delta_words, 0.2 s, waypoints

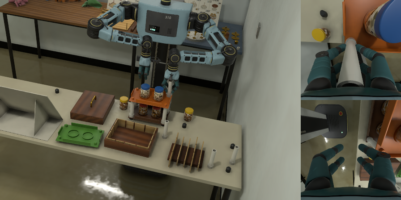R 54 1057 1809, 0 100 0, -20 0 -98, 33, tips 19 -25 131, 19 25 131, -19 24 131, -19 -25 131. L 212 1069 1688, 1 100 -1, -98 1 19, 16, tips 18 16 130, 19 -17 131, -19 -6 127, -19 7 127. Base. Camera 1247, 5 56 82, 100 -9 0

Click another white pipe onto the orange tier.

R away 1 tipaway 0 open 1t500500500i500500500m500500500r500500500 L up 4 away 1 tipaway 0 close 15t500491497i500516494m500505498r500495498 B500500500
